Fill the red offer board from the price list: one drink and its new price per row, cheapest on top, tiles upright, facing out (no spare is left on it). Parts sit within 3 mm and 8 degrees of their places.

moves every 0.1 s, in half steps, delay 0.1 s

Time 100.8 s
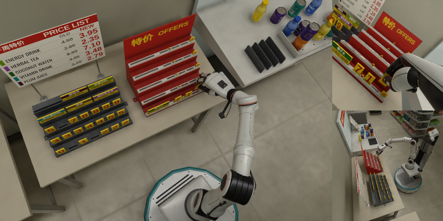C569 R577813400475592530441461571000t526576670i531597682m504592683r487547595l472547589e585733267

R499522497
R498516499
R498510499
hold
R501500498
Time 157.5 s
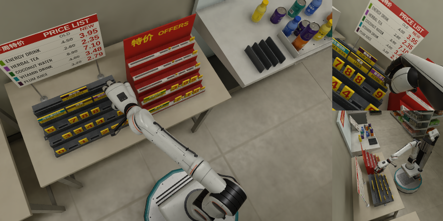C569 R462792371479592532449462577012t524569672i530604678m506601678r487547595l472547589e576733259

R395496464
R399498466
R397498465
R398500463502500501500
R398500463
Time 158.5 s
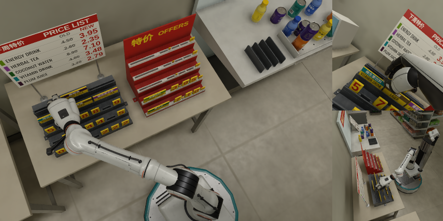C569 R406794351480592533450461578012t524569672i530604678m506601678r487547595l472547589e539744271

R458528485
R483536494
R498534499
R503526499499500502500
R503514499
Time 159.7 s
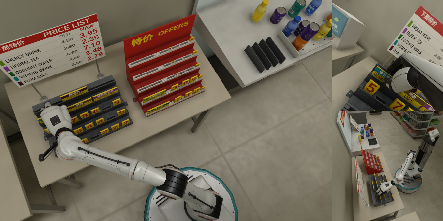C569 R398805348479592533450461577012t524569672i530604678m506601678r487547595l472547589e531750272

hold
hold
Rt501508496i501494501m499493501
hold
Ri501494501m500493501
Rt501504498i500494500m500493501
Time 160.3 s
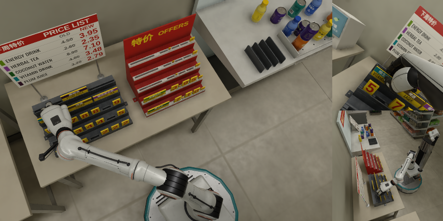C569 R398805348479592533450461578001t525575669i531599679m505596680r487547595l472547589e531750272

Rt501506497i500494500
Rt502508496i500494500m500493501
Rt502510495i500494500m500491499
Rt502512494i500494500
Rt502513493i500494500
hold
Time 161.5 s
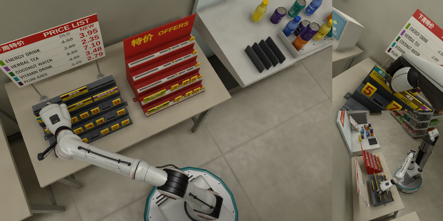C569 R398799348479592533450461577000t526576668i532597681m504591682r487547595l472547589e531749272

R526462483500498500500t499502499
R544466485t499503498
R566470496t498504498
R581472507500498500500t498506497
R593476519t498509496
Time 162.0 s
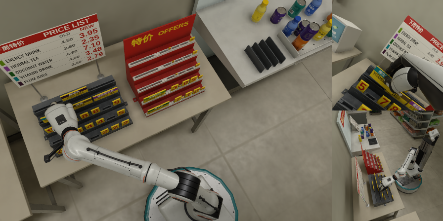C569 R409791345479592533450460577000t526574669i531596681m504590682r487547595l472547589e541743269

R602478528498498499500t497510496
R604482533
R606484539499498497500
R604488542499496497500
R603490544
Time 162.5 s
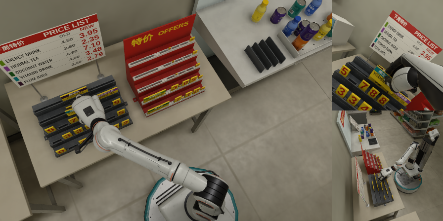C569 R436786354478592533447461575000t525576669i531597681m504591682r487547595l472547589e562735264

R606490547498498499500
R601492548
R601494549499498497500
R601498549
R602498552501498498500
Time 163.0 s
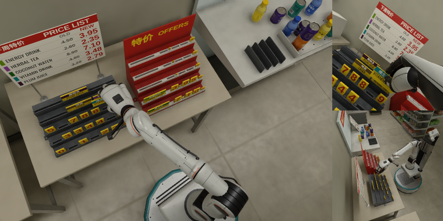C569 R463785367477592531445462574000t525576669i531597681m504591682r487547595l472547589e577732258

R602498552
R600500551499498497500
R599504553499498497500
R599506553
R597508552501498498500
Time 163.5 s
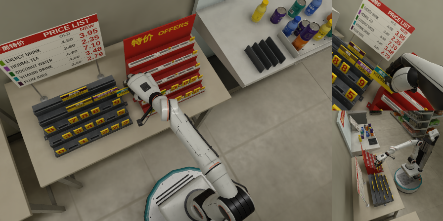C569 R490785381477593530443462573000t525576669i531597681m504591682r487547595l472547589e582732253

R590510549
R579514544
R567516536
R552518526
R531522514
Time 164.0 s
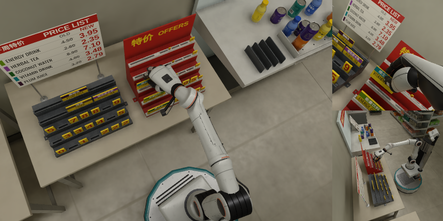C569 R511789393476592530442462572000t525576669i531597681m504591682r487547595l472547589e581732255

R509524504
R500518500
R499514497
R501508498
hold
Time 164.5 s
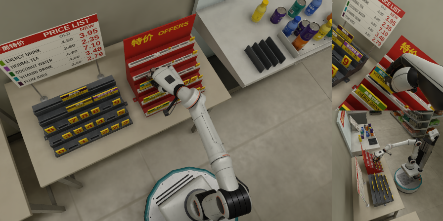C569 R514794394477593530442462572000t525576669i531597681m504591682r487547595l472547589e581732256

hold
hold
hold
R499500497
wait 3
R500500500
R499504502500502500500
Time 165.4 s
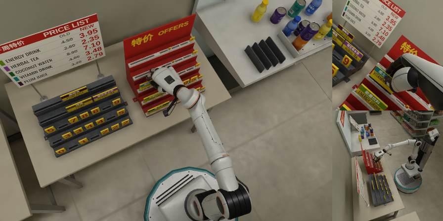C569 R513795394477593530442462572000t525576669i531597681m504591682r487547595l472547589e581732256

R498508504
R499510502
R501510498
R501510498
R501510498
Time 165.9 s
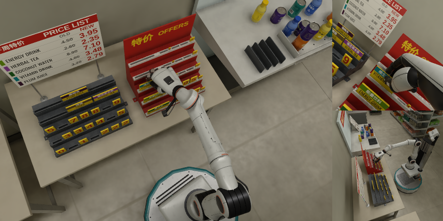C569 R513797394477593530443462573000t525576669i531597681m504591682r487547595l472547589e580732257

R503510499
R503510499
R500510500
R500508500
R501504498
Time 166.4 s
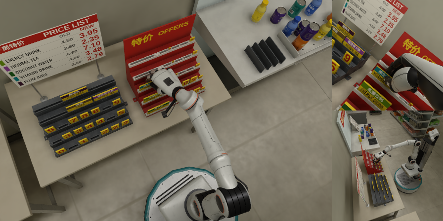C569 R513800395477593530443462573000t525576669i531597681m504591682r487547595l472547589e580732257

hold
hold
Rt500498501i500499500m500499500
Rt499490505i500504500m500509500
Rt499485506i500505500m500508499
Rt499484506i500505500m500508499
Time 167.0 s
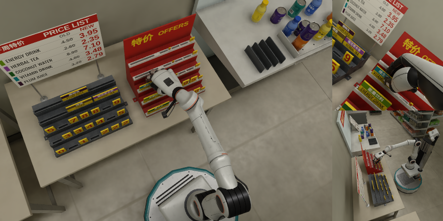C569 R513801394477593530443462573006t525570672i531599682m504596682r487547595l472547589e580732257

Rt500498500i500503499m500502498
Rt500506497i499505499m501501498
Rt500509496i499506499m501500498
Ri499503499m501501498
hold
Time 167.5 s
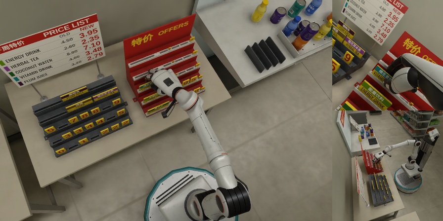C569 R513801394477593530443462573015t524568672i530607680m505600679r487547595l472547589e580732257

Ri500499499
Rt500501500i500498499
Ri500498499
Ri500498499
R500496500
R500480500
R501464498
R496458494
R487464490
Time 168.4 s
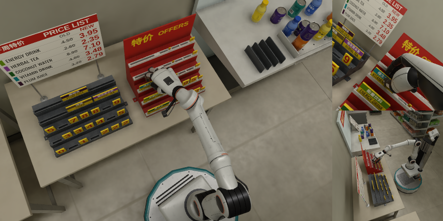C569 R513797395477593530443462573011t524570672i530604678m505601678r487547595l472547589e580732257

R470474479500502500500
R452480466
R435486454502502501500
R425490447501502503500
R418494444
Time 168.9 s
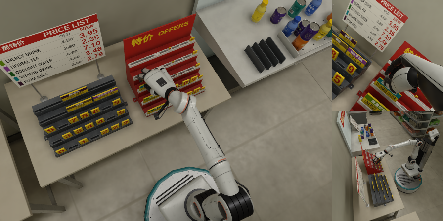C569 R503790388478593531444462574011t524570672i530604678m505601678r487547595l472547589e582732253

R416498443499502502500
R418502444
R416504443
R418506444499502502500
R416510443
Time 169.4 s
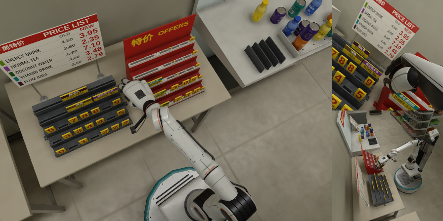C569 R480790373478592531445462575011t524570672i530604678m505601678r487547595l472547589e583732252

R413512440499502502500
R411514440499502502500
R407514439499502502500
R409520440499502502500
R413520441501502503500
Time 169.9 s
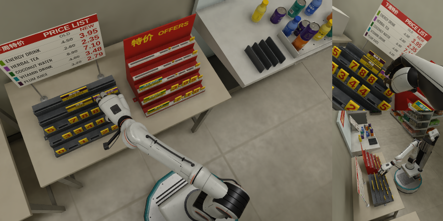C569 R456794356479592532448462576011t524570672i530604678m505601678r487547595l472547589e577732257

R412524439
R413526440499502502500
R413530441
R414532442
R420534445500500500500
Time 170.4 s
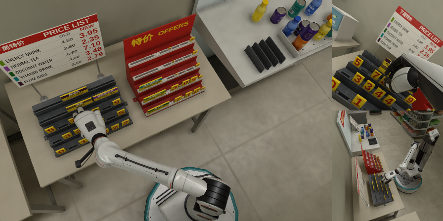C569 R432801340479592533450461578011t524570672i530604678m505601678r487547595l472547589e562735262

R432536452
R446540464
R463542476
R484542488
R499536497
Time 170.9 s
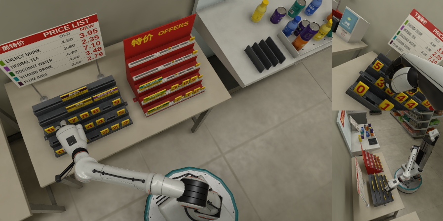C569 R414812329480592533450461578011t524570672i530604678m505601678r487547595l472547589e547740263

R504526500
R504514500499500502500
R503504499
R502500501
hold
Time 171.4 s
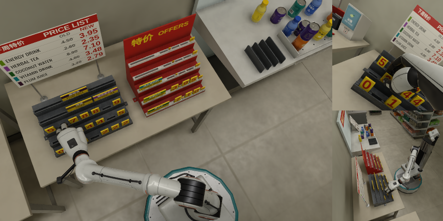C569 R414819328479592533451461578011t524570672i530604678m505601678r487547595l472547589e545740263

hold
hold
hold
R504496500
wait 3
Rt501508496i500494501m500493502
Ri501494501
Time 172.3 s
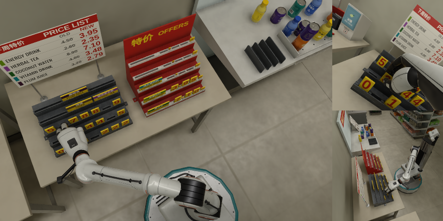C569 R414819328479592533451461578011t524570672i530604678m505601678r487547595l472547589e545740263

Ri501494501m500493502
Rt501503498i500494501m500491500
Rt501505497i500494500m499491499
Rt502507496i500494501m499490498
Rt502510494i500494500
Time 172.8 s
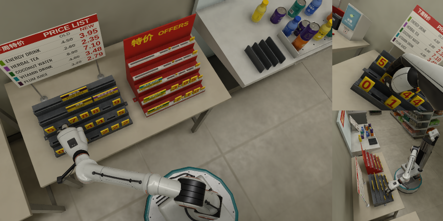C569 R414818328479592533450461578000t525575669i531596680m505593682r487547595l472547589e545740263

Rt503512493i500493500
Rt503514492i499489498
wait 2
R503478499t500503499
R503458499t500505499
R504438497t500506499
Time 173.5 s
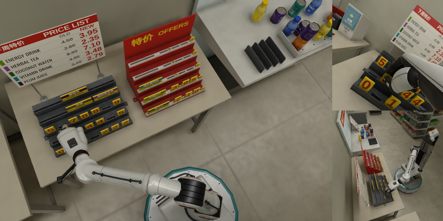C569 R414818328479592533450461578000t526575669i531595681m504592682r487547595l472547589e545740263

R505434498t501509497
R510430502t501511496
R521430508t501513495
R537432515500498500500
R553438525
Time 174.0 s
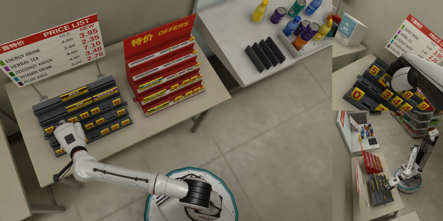C569 R416800329479592533451461578000t526575670i531596682m504591682r487547595l472547589e551738262

R567446531
R578454537
R587458541500498500500
R591464542
R598468546498498499500
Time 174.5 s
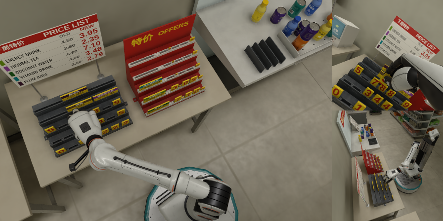C569 R434787338478592532449461577000t526576670i531597682m504591682r487547595l472547589e567734260

R599474549
R601478549
R599482549501498498500
R599486549
R600488551498500499500
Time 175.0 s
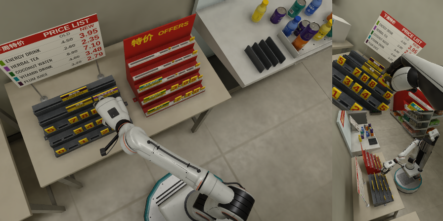C569 R460780351477592531447461576000t526576670i531597682m504591682r487547595l472547589e584732253

R602492552498500499500
R600496551499498497500
R597500552
R600500556501498498500
R598504555
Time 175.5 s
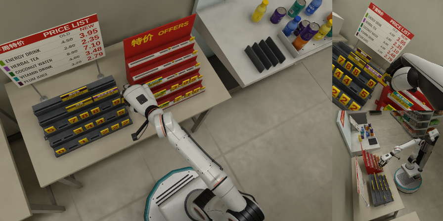C569 R487779365477593530446463575000t526576670i531597682m504591682r487547595l472547589e590734244

R599506557
R596508558499500497500
R593510561499498497500
R589514564
R587516565
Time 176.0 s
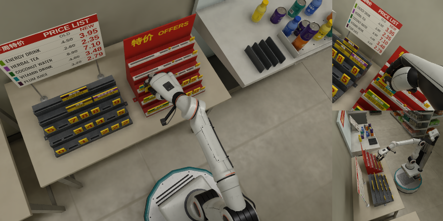C569 R513781381476593528444463574000t526576670i531597682m504591682r487547595l472547589e585733243

R580516564501500498500
R575518566
R562520565501500498500
R549522561
R534522554
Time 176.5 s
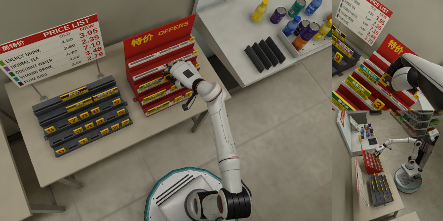C569 R533785398476593528443463574000t526576670i531597682m504591682r487547595l472547589e581732256

R522522543
R511522523
R504524506
R499518497
R499512497
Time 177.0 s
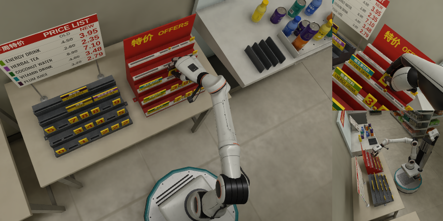C569 R539792408476593528443464574000t526576670i531597682m504591682r487547595l472547589e581733266

R501506498
R501504498
hold
hold
hold
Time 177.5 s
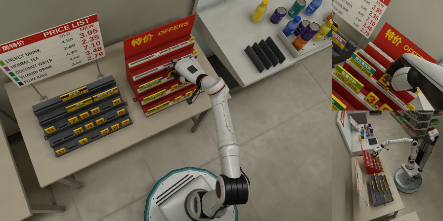C569 R539794408477593528443463574000t526576670i531597682m504591682r487547595l472547589e581733266

hold
hold
R499500497
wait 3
R498498499498498499500
R497502501493496497500
R497506501493498497500
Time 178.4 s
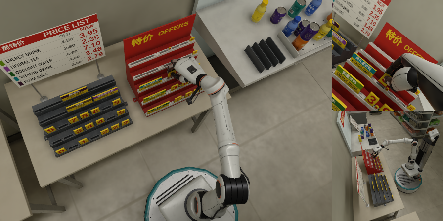C569 R538795407477593527442465574000t526576670i531597682m504591682r487547595l472547589e581733266

R499510502
R500508500
R501508498
R501508498
R501510498
